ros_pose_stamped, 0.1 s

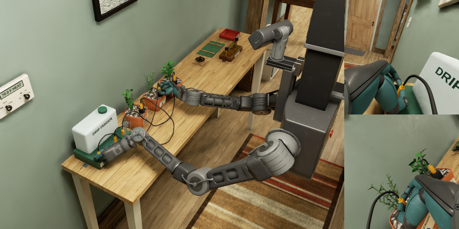R 794 -129 119, 84 47 -27, 51 -86 10, 0, tips 20 37 105, 18 58 108, 6 45 62, -10 44 56. L 791 371 61, 82 10 -57, 7 -99 -8, 2, tips 19 -34 107, 19 -58 108, 7 -46 62, -10 -43 55. Base. Camera -135 1183 1239, 42 -66 -63, -85 -53 -2
right_pose: {position: {x: 0.7940, y: -0.1290, z: 0.1189}, orientation: {x: -0.759, y: -0.239, z: -0.593, w: 0.123}}
right_gripper: {position: 0.0000}
right_thumb: {thumb_x: 0.0205, thumb_y: 0.0365, thumb_z: 0.1046}
right_index: {index_x: 0.0184, index_y: 0.0577, index_z: 0.1078}
right_middle: {middle_x: 0.0061, middle_y: 0.0454, middle_z: 0.0622}
right_ring: {ring_x: -0.0101, ring_y: 0.0435, ring_z: 0.0559}
left_pose: {position: {x: 0.7914, y: 0.3709, z: 0.0608}, orientation: {x: -0.885, y: -0.014, z: -0.463, w: 0.052}}
left_gripper: {position: 0.0025}
left_thumb: {thumb_x: 0.0195, thumb_y: -0.0342, thumb_z: 0.1066}
left_index: {index_x: 0.0190, index_y: -0.0577, index_z: 0.1082}
left_middle: {middle_x: 0.0067, middle_y: -0.0456, middle_z: 0.0620}
left_ring: {ring_x: -0.0099, ring_y: -0.0429, ring_z: 0.0553}
base: {forward: 0.0000, left: 0.0000, turn_left: 0.000}

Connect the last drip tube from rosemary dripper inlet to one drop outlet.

right_pose: {position: {x: 0.7943, y: -0.1280, z: 0.1209}, orientation: {x: -0.762, y: -0.230, z: -0.590, w: 0.135}}
right_thumb: {thumb_x: 0.0213, thumb_y: 0.0602, thumb_z: 0.0882}
right_index: {index_x: 0.0246, index_y: 0.0331, index_z: 0.0896}
right_middle: {middle_x: 0.0061, middle_y: 0.0454, middle_z: 0.0623}
right_ring: {ring_x: -0.0101, ring_y: 0.0435, ring_z: 0.0560}
left_pose: {position: {x: 0.7922, y: 0.3703, z: 0.0635}, orientation: {x: -0.885, y: -0.020, z: -0.463, w: 0.043}}
left_gripper: {position: 0.0000}
left_thumb: {thumb_x: 0.0204, thumb_y: -0.0598, thumb_z: 0.0885}
left_index: {index_x: 0.0239, index_y: -0.0336, index_z: 0.0875}
left_middle: {middle_x: 0.0067, middle_y: -0.0456, middle_z: 0.0621}
left_ring: {ring_x: -0.0099, ring_y: -0.0428, ring_z: 0.0553}
base: {forward: 0.0000, left: 0.0002, turn_left: 0.000}
